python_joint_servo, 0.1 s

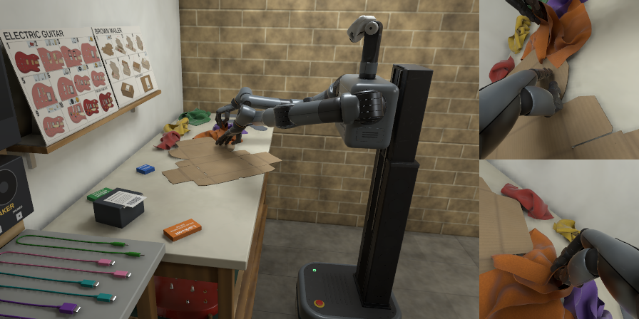R joints 26 54 -17 84 40 -55 25, 689 -456 919, 15 -3 -99, 98 -14 15, 0, tips 11 42 123, 23 47 124, 6 54 127, -13 47 121. L joints 82 -2 -86 55 61 -50 36, 592 -239 857, 0 15 -99, -69 71 10, 47, tips 35 -81 91, 33 -138 102, 6 -151 104, -22 -144 98. Torso joints 645. Base. Camera 400 1431 1465, 9 -93 -37, -99 -10 2
right.servo_j([0.453, 0.949, -0.290, 1.462, 0.704, -0.959, 0.430])
right.gripper.move(0.000)
right.move_thumb(0.011, 0.042, 0.123)
right.move_index(0.023, 0.047, 0.124)
right.move_middle(0.006, 0.054, 0.127)
right.move_ring(-0.013, 0.047, 0.121)
left.servo_j([1.423, -0.026, -1.505, 0.966, 1.064, -0.881, 0.635])
left.gripper.move(0.047)
left.move_thumb(0.035, -0.081, 0.091)
left.move_index(0.033, -0.138, 0.102)
left.move_middle(0.006, -0.151, 0.104)
left.move_ring(-0.022, -0.144, 0.098)
torso.move(0.645)
base.move(0.000, 0.000, 0.000)

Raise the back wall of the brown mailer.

right.servo_j([0.316, 1.013, -0.240, 1.565, 0.812, -0.943, 0.342])
right.move_thumb(0.022, 0.075, 0.105)
right.move_index(0.022, 0.027, 0.114)
right.move_middle(0.006, 0.039, 0.118)
right.move_ring(-0.013, 0.048, 0.121)
left.servo_j([1.459, 0.018, -1.492, 1.039, 1.109, -0.932, 0.640])
left.gripper.move(0.050)
left.move_thumb(0.035, -0.081, 0.092)
left.move_index(0.034, -0.143, 0.097)
left.move_middle(0.006, -0.154, 0.100)
torso.move(0.646)
